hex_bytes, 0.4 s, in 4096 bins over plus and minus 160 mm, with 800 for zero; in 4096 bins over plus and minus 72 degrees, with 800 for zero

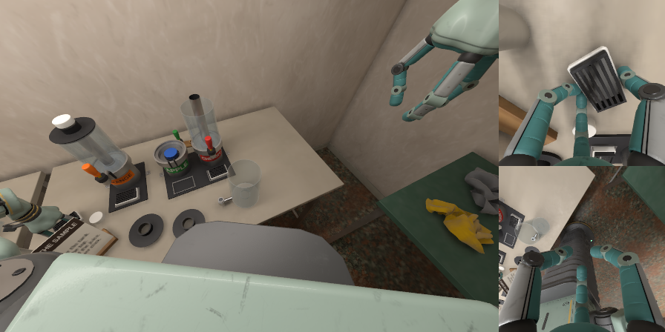R 287 174 258, 0 100 0, 50 0 -87, 32, tips 0 -24 147, 21 12 146, -21 12 146. L -725 693 194, 0 100 0, -80 0 60, 41, tips 0 66 148, 9 -5 146, -8 -5 146. Base. Camera 1527, 0 81 59, 100 0 0

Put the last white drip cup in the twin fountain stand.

800800800800800800C68800800800800800800800800800800800800800800800D3E80077480D80E8048037EB81680D800800800
